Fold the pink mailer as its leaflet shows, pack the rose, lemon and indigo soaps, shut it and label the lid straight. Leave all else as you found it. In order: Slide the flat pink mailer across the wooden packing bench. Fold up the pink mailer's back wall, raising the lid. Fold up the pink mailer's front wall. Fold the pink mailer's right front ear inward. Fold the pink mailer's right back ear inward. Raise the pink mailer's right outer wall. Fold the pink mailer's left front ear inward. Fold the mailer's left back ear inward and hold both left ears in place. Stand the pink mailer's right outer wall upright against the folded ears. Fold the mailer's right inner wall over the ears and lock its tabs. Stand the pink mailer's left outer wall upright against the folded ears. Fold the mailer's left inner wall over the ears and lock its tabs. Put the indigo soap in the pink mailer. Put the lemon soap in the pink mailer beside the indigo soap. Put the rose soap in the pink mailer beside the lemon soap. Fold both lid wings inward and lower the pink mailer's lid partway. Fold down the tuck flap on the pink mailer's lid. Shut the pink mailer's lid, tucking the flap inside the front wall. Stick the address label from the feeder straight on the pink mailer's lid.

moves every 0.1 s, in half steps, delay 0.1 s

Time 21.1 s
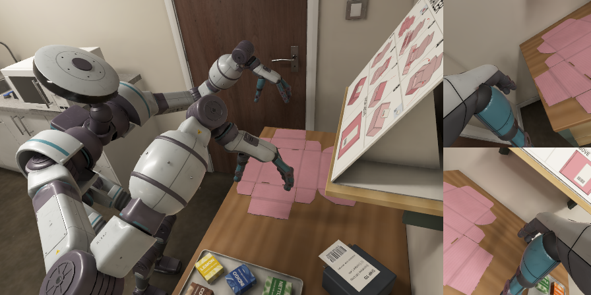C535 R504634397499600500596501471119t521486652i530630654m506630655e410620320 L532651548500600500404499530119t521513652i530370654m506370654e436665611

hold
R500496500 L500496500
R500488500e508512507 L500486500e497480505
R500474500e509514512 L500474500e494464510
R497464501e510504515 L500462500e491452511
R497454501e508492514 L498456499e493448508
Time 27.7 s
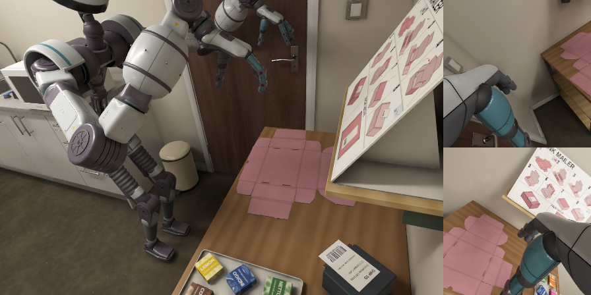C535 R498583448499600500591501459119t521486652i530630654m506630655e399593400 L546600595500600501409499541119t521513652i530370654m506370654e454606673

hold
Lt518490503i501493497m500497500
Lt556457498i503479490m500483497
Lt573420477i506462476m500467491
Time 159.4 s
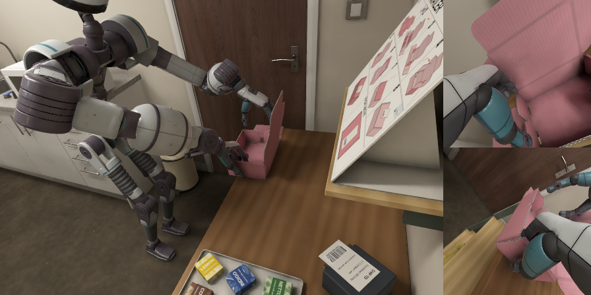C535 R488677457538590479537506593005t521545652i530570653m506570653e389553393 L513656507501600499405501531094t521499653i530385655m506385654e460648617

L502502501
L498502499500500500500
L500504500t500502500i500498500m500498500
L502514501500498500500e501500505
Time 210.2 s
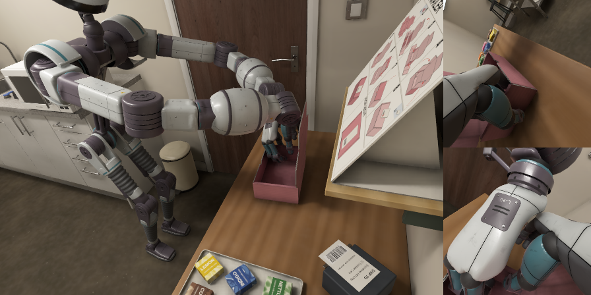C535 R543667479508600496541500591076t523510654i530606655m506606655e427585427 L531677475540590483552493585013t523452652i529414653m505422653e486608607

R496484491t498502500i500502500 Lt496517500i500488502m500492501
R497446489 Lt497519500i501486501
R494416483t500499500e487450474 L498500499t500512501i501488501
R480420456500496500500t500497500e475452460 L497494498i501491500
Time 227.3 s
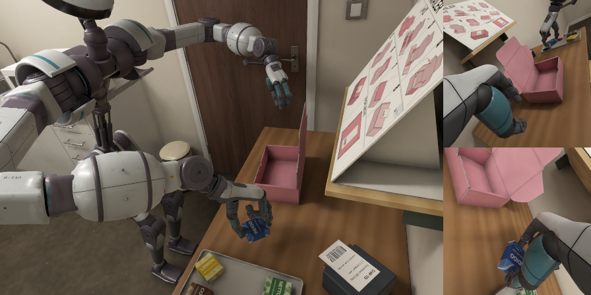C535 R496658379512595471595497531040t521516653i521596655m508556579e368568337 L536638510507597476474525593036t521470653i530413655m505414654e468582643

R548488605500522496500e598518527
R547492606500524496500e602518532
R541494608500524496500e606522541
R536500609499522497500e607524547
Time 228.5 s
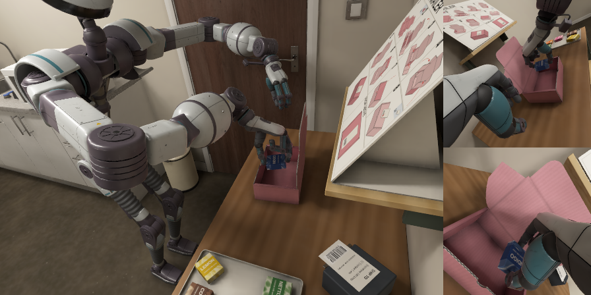C535 R521654444505595468598489482040t521516653i521596655m508556579e431579370 L536638510507597476474525593036t521470653i530413655m505414654e468582643

R540532586502518508500e570534594
R538566550506512517500e544542572
R527576518507506520500e522540541
R513542501
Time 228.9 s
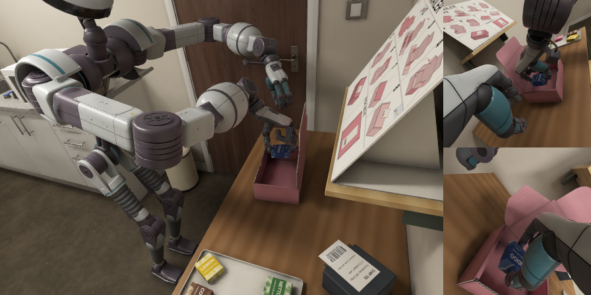C535 R528661462495595470595495469040t521516653i521596655m508556579e446586389 L536638511507597476474525593036t521470653i530413655m505414654e468582643

hold
hold
hold
hold
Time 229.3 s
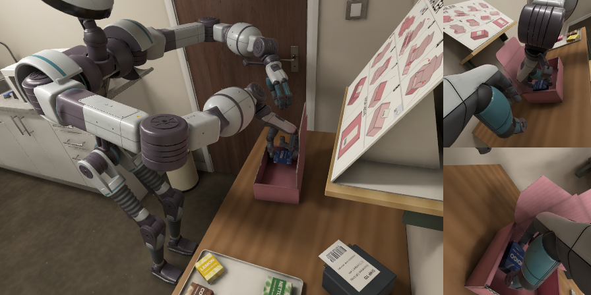C535 R530666462490595471595500468040t521516653i521596655m508556579e447589391 L536638510507597476474525593036t521470653i530413655m505414654e468582643

R501514498
R499526497
R498532496501500503500
R498528499
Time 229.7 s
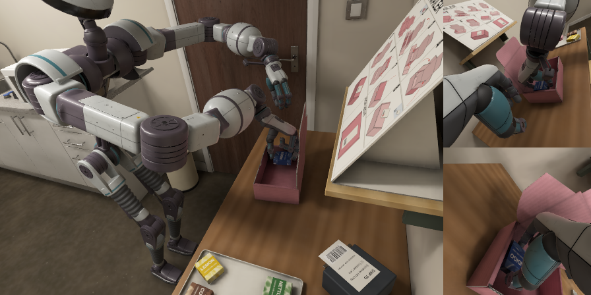C535 R530669462490595471595500468040t521516653i521596655m508556579e447590392 L536638510507597476474525593036t521470653i530413655m505414654e468582643

R498526499
R499524502
R500520500e501504503
R500520500
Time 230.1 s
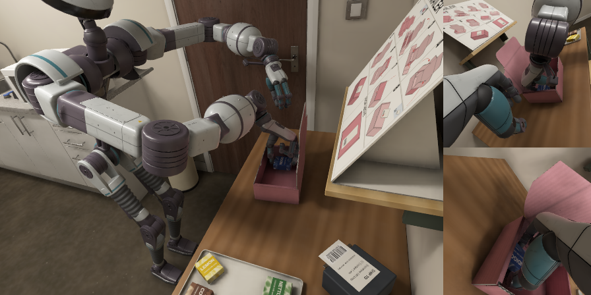C535 R530674462489595471595501469040t521516653i521596655m508556579e446594392 L536638510507597476474525593036t521470653i530413655m505414654e468582643

R501512498
R500504500
hold
hold
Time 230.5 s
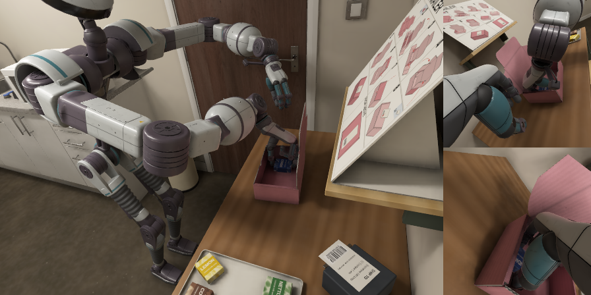C535 R530677462490595471595501468040t521516653i521596654m508556579e446594393 L536638510507597476474525593036t521470653i530413655m505414654e468582643

R500502500t501515498i502486498
Rt500505500i500495500
Rt500499500i500501500
hold
Rt500499500
Ri500501500
Rt500497500i500503500
Rt500494500i500508500m500499504
Rm500500507
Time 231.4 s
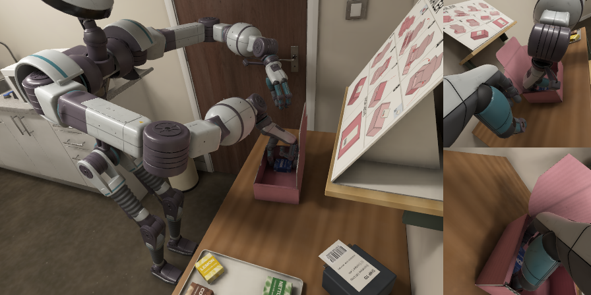C535 R530677462490595471595501469045t521512653i521600655m508556579e446594393 L536638510507597476474525593036t521470653i530413655m505414654e468582643

Rt500498500i500504500m500500507
Rt500501500m500500508
Rm500500506
Rm500499505
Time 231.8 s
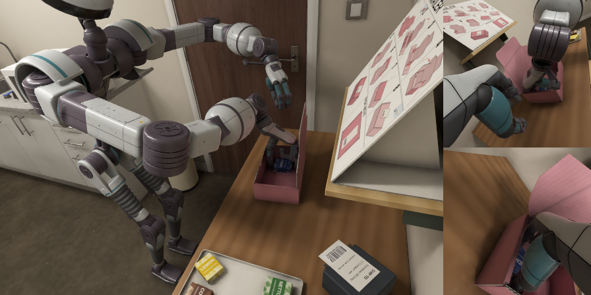C535 R530677462490595471595501469051t521509653i521606655m508555589e446594393 L536638510507597476474525593036t521470653i530413655m505414654e468582643

Rm500500503
R500496500
R500482500m500500501
R500464500
R500454500
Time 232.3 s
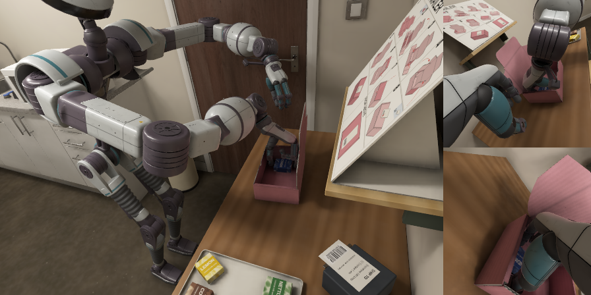C535 R530676462490595472595501469050t521510653i521606655m508555593e446594392 L536638510507597476474525593036t521470653i530413655m505414654e468582643

R498450499e501470491
R490432497e497458485
R482412487500502500500e490450473
R472424453504506498500e470460448
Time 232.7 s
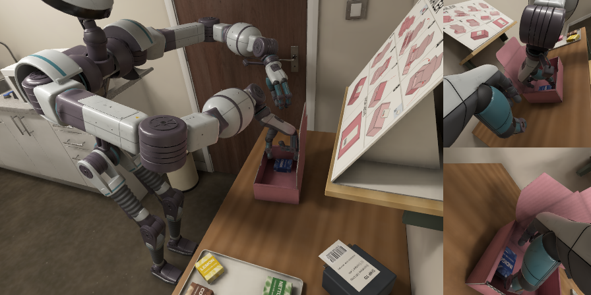C535 R529665462490595472595501469050t521510653i521606655m508554593e446588390 L536638510507597476474525593036t521470653i530413655m505414654e468582643

R464456419506512497500e450478427
R461484393506514497500e435492418
R464494388506514497500e428498421
R464502388506516497500e424500423
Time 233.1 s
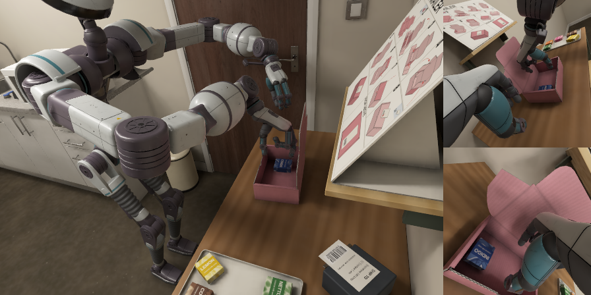C535 R522654448491596475593499463050t521510653i521606655m508554593e437582377 L536638510507597476474525593036t521470653i530413655m505414654e468582643

R464504391506516497500e421502428
R463502393505514496500e419498432
R464498391505514496500e416496437
R462502392506516497500e416500441
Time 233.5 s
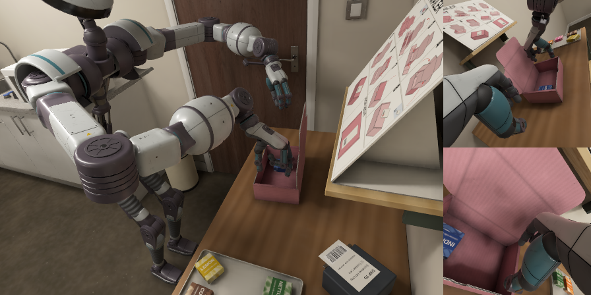C535 R515654426491598481588498453050t521510653i521606655m508554593e421582362 L536638510507597476474525593036t521470653i530413655m505414654e468582643

R463500390507516495500e412498444
R459504392507516495500e410498447
R452504395505516496500e409498454
R442508406505514496500e405496456
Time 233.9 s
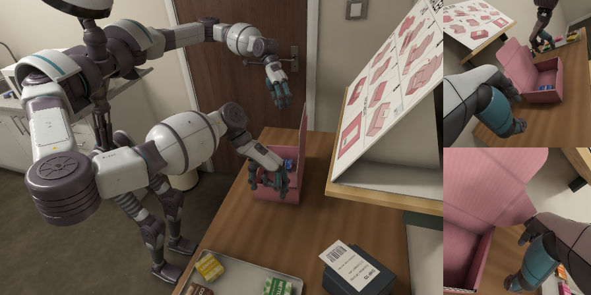C535 R507655403493599487582498443050t521510653i521606655m508554593e403582350 L536638510506597476474525593036t521470653i530413655m505414654e468582643

R430516415506514497500e399500459
R418522422507516495500e394506463
R413520428506516494500e391502468
R409524433506514497500e392500474
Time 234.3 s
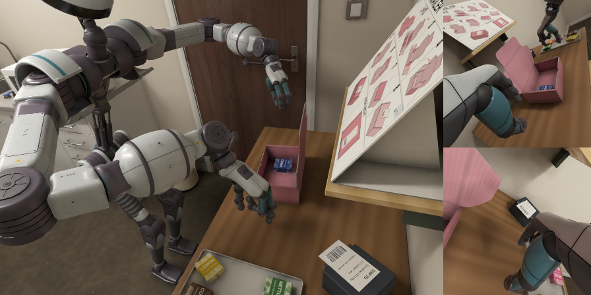C535 R494657386495600492576499435050t521510653i521606655m508554593e382582341 L536638510507597476474525593036t521470653i530413655m505414654e468582643

R409524433506514497500e389498479
R411524434506516497500e389498484
R409524433506516497500e386496489
R408524435507514495500e389490495
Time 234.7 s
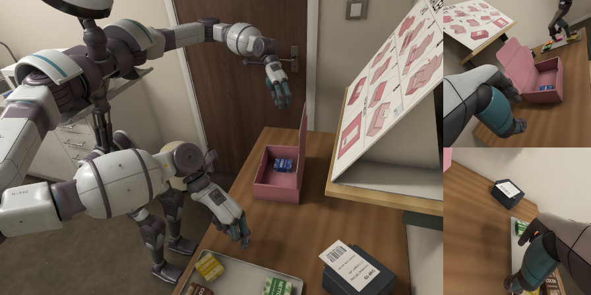C535 R475662372497600497569499427050t521510653i521606655m508554593e359582337 L536638510507597476474525593036t521470653i530413655m505414654e468582643

R414522438505514496500
R444514460504508498500
hold
hold
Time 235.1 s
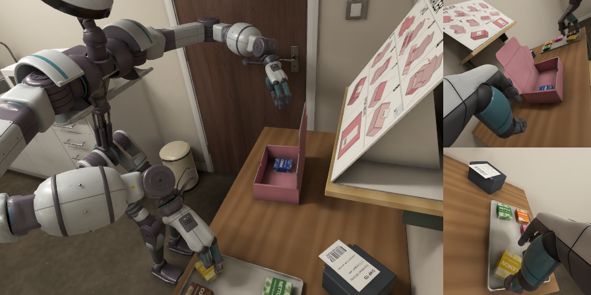C535 R459666360500600501562500421050t521510653i521606655m508554593e339580336 L535638510507597476474525593036t521470653i530413655m505414654e468582643

hold
hold
R498500499
R497500498
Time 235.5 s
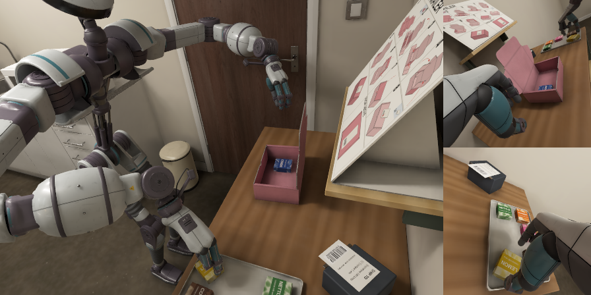C535 R459666360500600501562501422050t521510653i521606655m508554593e339580336 L536638510506597476474525593036t521470653i530413655m505414654e468582643

hold
hold
hold
R502516501
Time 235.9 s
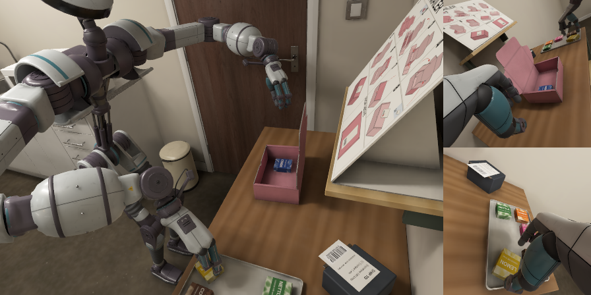C535 R459666360500600501562501421050t521510653i521606655m508554593e339580336 L536638510507597476474525593036t521470653i530413655m505414654e468582643

R502530504500498500500
R501534503
R502528501
R500526500
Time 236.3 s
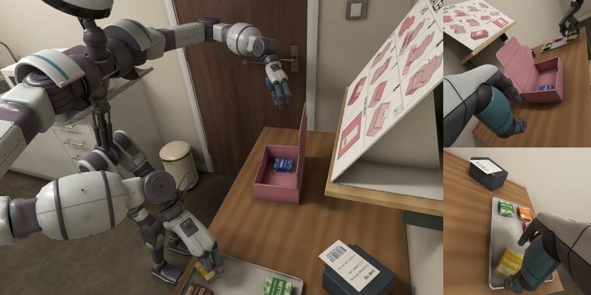C535 R459671361500600501563501422050t521510653i521606655m508554593e340582336 L536638510507597476474525593036t521470653i530413655m505414654e468582643

R500526500
hold
R500506500
hold
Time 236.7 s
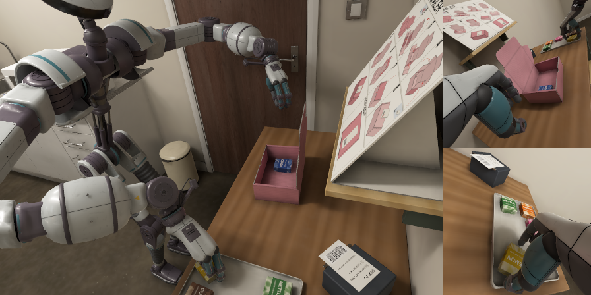C535 R459675361500600501563501422050t521510653i521606655m508554593e341583337 L536638510507597476474525593036t521470653i530413655m505414654e468582643

hold
Rt500503500i500496500
Rt500504500i500495500
Ri500495500
Rt500505500i500495500
Ri500495500
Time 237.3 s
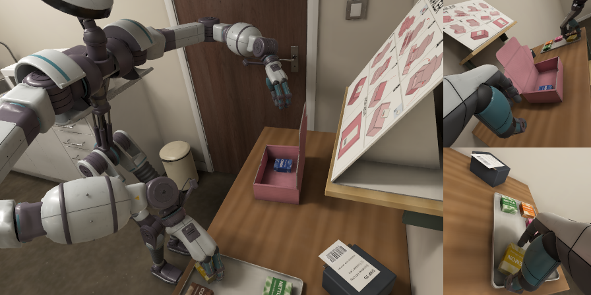C535 R459675361500600502563501422047t521511653i521601655m508554593e341583337 L536638510507597476474525593036t521470653i530413655m505414654e468582643

Rt501505500i501495500
Rt501505500i501495500
Rt500501500i500499500
Rt501507500i501494500m500500499
Rt501514499i501487498m500499496
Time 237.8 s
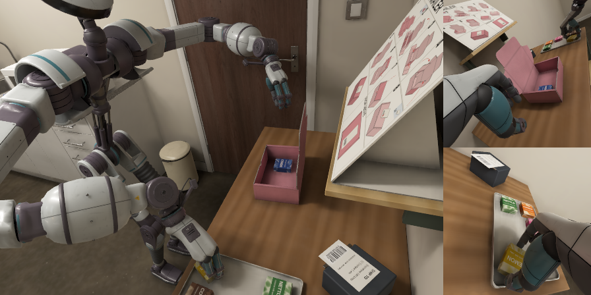C535 R459675361500600501563501422043t521513653i521597655m508554593e341583337 L536638510507597476474525593036t521470653i530413655m505414654e468582643

Rt501519498i502483497
Rm500500496
R500502500t501521498i502483498m500500496
Rt501520498m500500496
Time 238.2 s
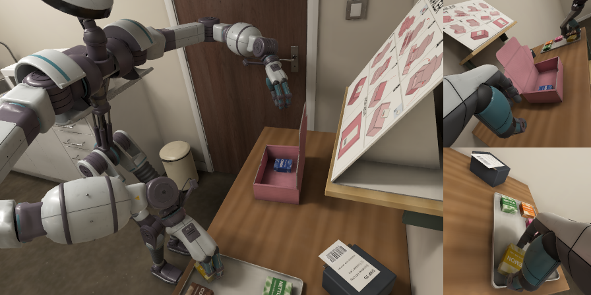C535 R459675361500600501563501422040t521514653i521595654m509554588e341583337 L536638510507597476474525593036t521470653i530413655m505414654e468582643

Rt502520498m500500496
Ri502482497m500500496
hold
Rm500500496
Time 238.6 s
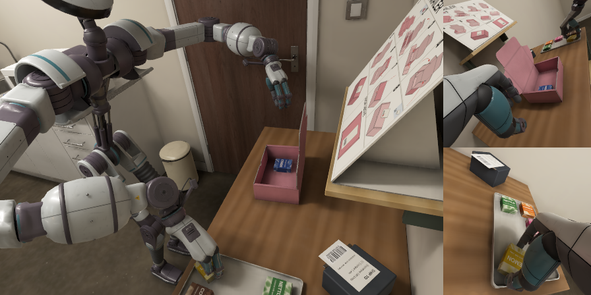C535 R459675361500600501563501422040t521514653i521595655m509554583e341583337 L536638510507597476474525593036t521470653i530413655m505414654e468582643

R500496500
R500488500
R507464504498498499500m500502498
R520432514498496499500e506478497
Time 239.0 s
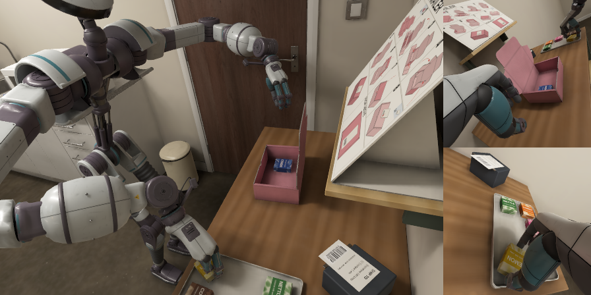C535 R459674361500600501563501422040t521514653i521595655m509554580e341583337 L536638510507597476474525593036t521470653i530413655m505414654e468582643

R543424530499492497500e532480498
R570444550499488497500e564492498
R588470563498484499500e590508502
R595480567497484498500e599510505
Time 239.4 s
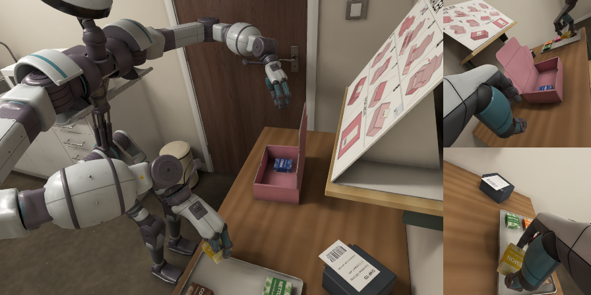C535 R469661368502600500568499426041t521514653i521595655m509556578e347580336 L535638510507597476474525593036t521470653i530413655m505414654e468582643

R593484566498484496500e594512509
R591484567498484496500e594510514
R590482569498482496500e594508518
R588482570499482495500e592506521
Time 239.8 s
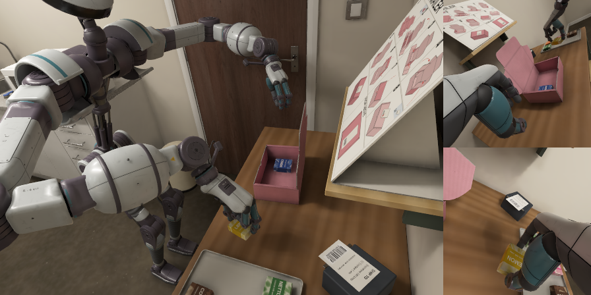C535 R489658382503600499576497435041t521514653i521595655m509556578e367582338 L536638510507597476474525593036t521470653i530413655m505414654e468582643

R583486576499482495500e588506524
R572486586497484494500e586508527
R557490596496484495500e582508530
R545494605498482496500e577508531
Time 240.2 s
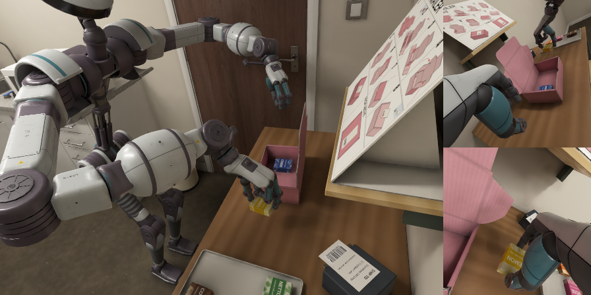C535 R505655398507600497583493445041t521514653i521595655m509556578e386584343 L536638510507597476474525593036t521470653i530413655m505414654e468582643

R538496608499482495500e575512535
R536498609499484495500e574512536
R536498609498484496500e576512540
R536496609498484496500e576508545
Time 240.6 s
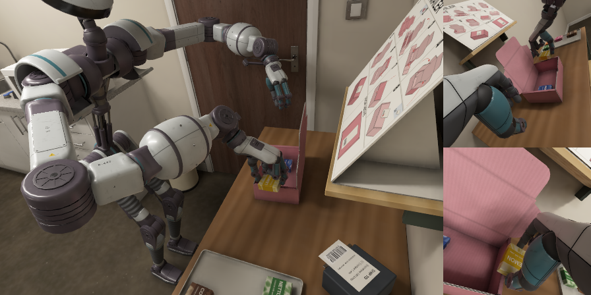C535 R513654420510599497589490455041t521514653i521595655m509556578e402586350 L536638510507597476474525593036t521470653i530413655m505414654e468582643

R536500609499482497500e574510548
R538506608501482498500e574510552
R538532585503486506500
R538566550506492517500
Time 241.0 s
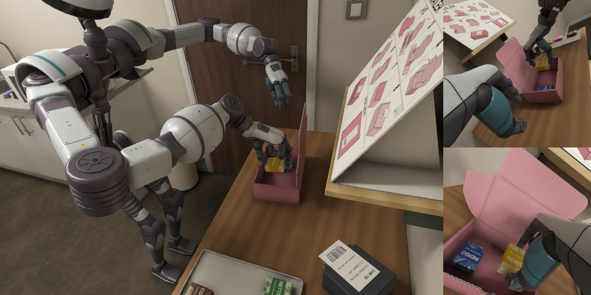C535 R521655443511599497594489466041t521514653i521595655m509556578e417588360 L536638510507597476474525593036t521470653i530413655m505414654e468582643

R527574518508496521500
R514544504
hold
R497498498500500500500
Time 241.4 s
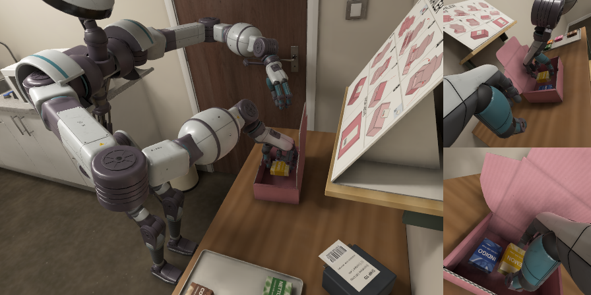C535 R525666447500600501595500469041t521514653i521595655m509556578e425593367 L536638510506597476474525593036t521470653i530413655m505414654e468582643

hold
R500500500
R502506501e502496501
R500518500e502502504
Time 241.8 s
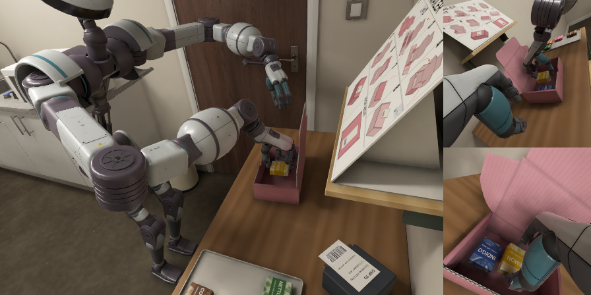C535 R525666447500600501595500469041t521514653i521595655m509556578e425593367 L536638510507597476474525593036t521470653i530413655m505414654e468582643

R498528499500502500500e501510505
R496532500
R497526501500502500500
R500524500
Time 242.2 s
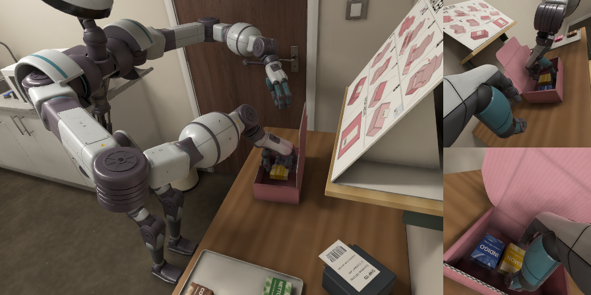C535 R524671447500600501595500468041t521514653i521595655m509556578e425594368 L536638510507597476474525593036t521470653i530413655m505414654e468582643

R500524500
R500522500
R500516500
hold
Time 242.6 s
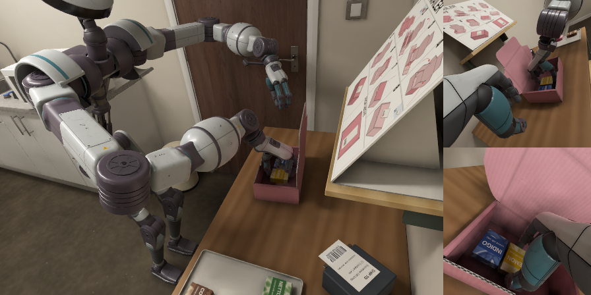C535 R524676447500600501595501467041t521514653i521595654m509556578e425598368 L536638510507597476474525593036t521470653i530413655m505414654e468582643

hold
hold
Rt500515499i502487498
R498508499t500505500i501495500
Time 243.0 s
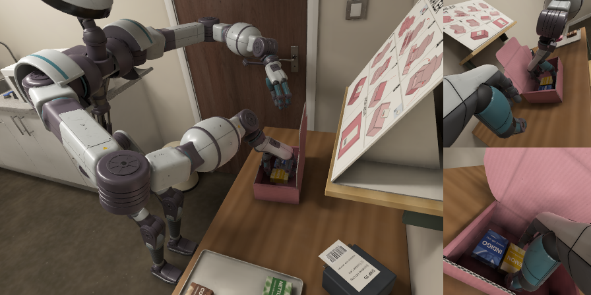C535 R524676447500600501595501467041t521514653i521595654m509556578e425598369 L536638510507597476474525593036t521470653i530413655m505414654e468582643

Rt500499500i500501500
hold
Rt500499500
Rt500499500i500501500
Rt500498500i500502500
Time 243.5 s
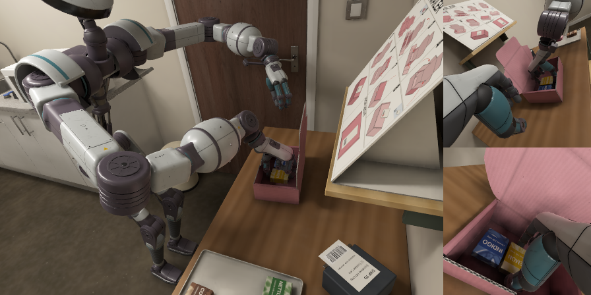C535 R524677447500600501595501467044t521512653i521597655m509556578e425598368 L536638510507597476474525593036t521470653i530413655m505414654e468582643

hold
hold
Rt500501500i500503500m500499506
R500498500t500503500m500499507
R500482500t500504500m500500507
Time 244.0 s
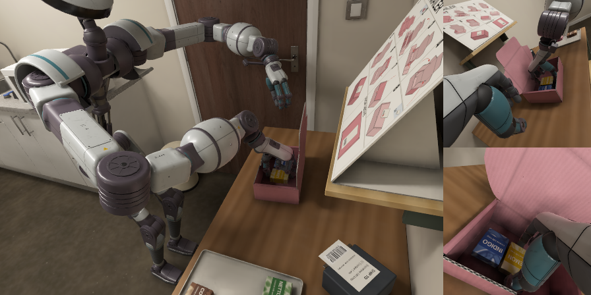C535 R524677447500600501595501467046t521511653i521599655m509556579e425598368 L536638510507597476474525593036t521470653i530413655m505414654e468582643

R500464500m500500507e503476495
R501454498m500499506
R501448498m500499505
R490430497499498502500m500500503e495462485
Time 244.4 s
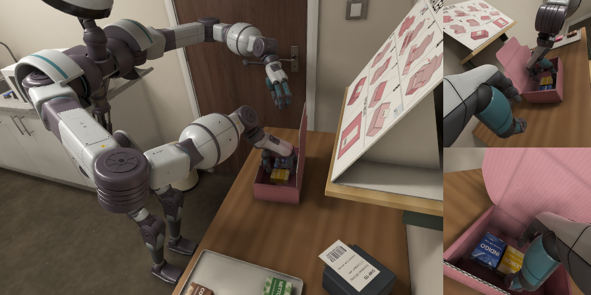C535 R524671447500600501595500467043t521514653i521601655m509555589e425594367 L536638510507597476474525593036t521470653i530413655m505414654e468582643

R480412486498494499500e483446474
R470428452496482500500m500500501e452448451
R463460418494472499500e421462433
R460486395494466499500e401472428
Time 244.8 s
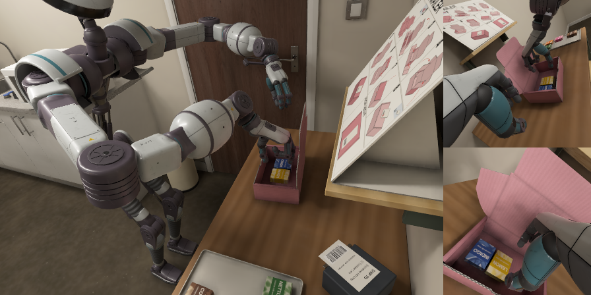C535 R521656443501600499596499473043t521515653i521601655m509554592e420586362 L536638511507597476474525593036t521470653i530413655m505414654e468582643

R461496389493464496500e393478433
R463500390493464496500e392476439
R462504392492464498500e396478448
R463500393492464498500e399474455
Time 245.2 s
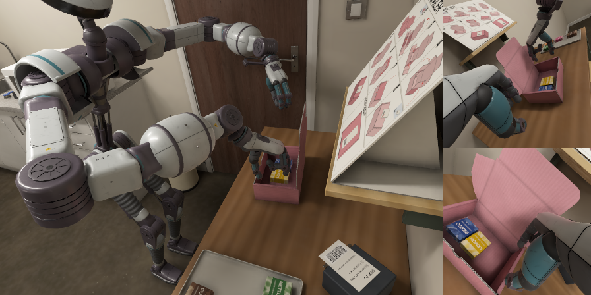C535 R513654421504600494600496497043t521515653i521601655m509554593e400580348 L536638510507597476474525593036t521470653i530413655m505414654e468582643

R463502390492464498500e402472461
R460506391495464497500e407474469
R460506391495464497500
R456510393492464498500
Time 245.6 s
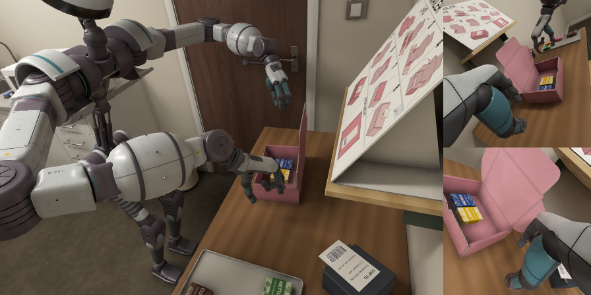C535 R506655399508599490597494523043t521515653i521601655m509554593e380575340 L536638510507597476474525593036t521470653i530413655m505414654e468582643

R454516397492464498500
R453518398492464498500
R455518399492466498500e438496491
R454520401492466498500e447504495
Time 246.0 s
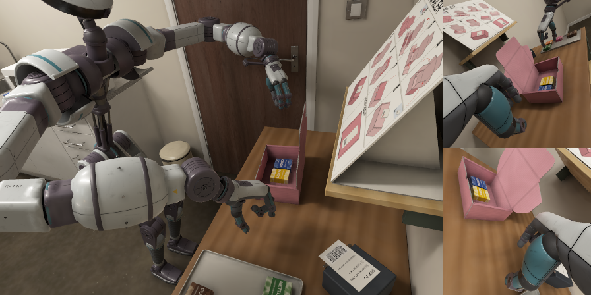C535 R497657378514598488588494548043t521515653i521601655m509554593e364573337 L536638510507597476474525593036t521470653i530413655m505414654e468582643

R454520401492464498500e451514497
R454518401492464498500e457522498
R453520398492464498500e463522499
R451520397492464498500e469520501
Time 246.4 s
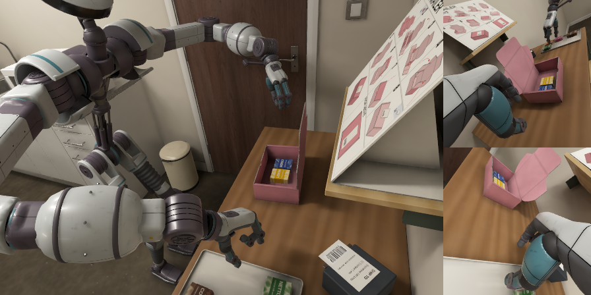C535 R487661357519597486573495568043t521515653i521601655m509554593e353575336 L536638510507597476474525593036t521470653i530413655m505414654e468582643

R451520397492464498500e483518502
R451522397492464498500e490516501
R453520398490464497500e497512501
R467514430492474498500
